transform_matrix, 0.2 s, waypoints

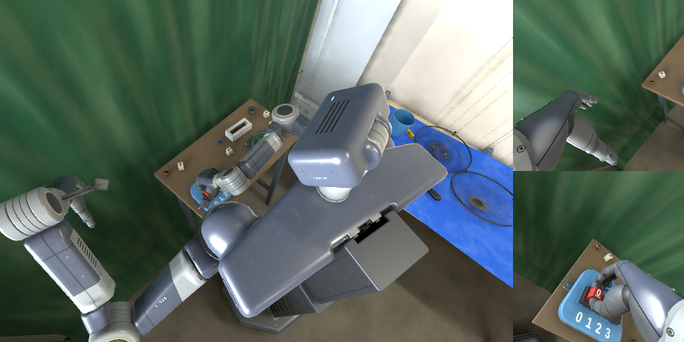R 352 154 72, 1 2 -100, 95 31 1, 16, tips 15 31 124, 24 62 125, 6 62 125, -10 43 56, -22 42 51. L 354 476 325, 0 0 -100, -100 0 0, 96, tips 15 12 123, 21 -106 124, 4 -106 125, -13 -107 122, -28 -104 102. Base. Camera -63 297 956, 39 -34 -86, -53 -84 9
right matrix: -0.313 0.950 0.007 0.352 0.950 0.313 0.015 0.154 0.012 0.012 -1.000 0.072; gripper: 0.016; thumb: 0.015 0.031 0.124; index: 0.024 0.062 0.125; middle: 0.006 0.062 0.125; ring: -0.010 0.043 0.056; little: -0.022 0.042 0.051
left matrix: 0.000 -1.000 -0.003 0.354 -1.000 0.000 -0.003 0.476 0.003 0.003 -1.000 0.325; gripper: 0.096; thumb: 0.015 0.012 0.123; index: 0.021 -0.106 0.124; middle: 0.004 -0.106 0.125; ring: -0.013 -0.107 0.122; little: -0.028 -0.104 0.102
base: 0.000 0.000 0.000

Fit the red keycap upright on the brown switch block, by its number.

right matrix: -0.313 0.950 0.006 0.351 0.950 0.312 0.013 0.154 0.010 0.010 -1.000 0.072; gripper: 0.002; thumb: 0.015 0.033 0.123; index: 0.024 0.061 0.125; middle: 0.006 0.061 0.124; ring: -0.011 0.043 0.056
left matrix: 0.000 -1.000 -0.001 0.354 -1.000 0.000 -0.001 0.476 0.001 0.001 -1.000 0.326
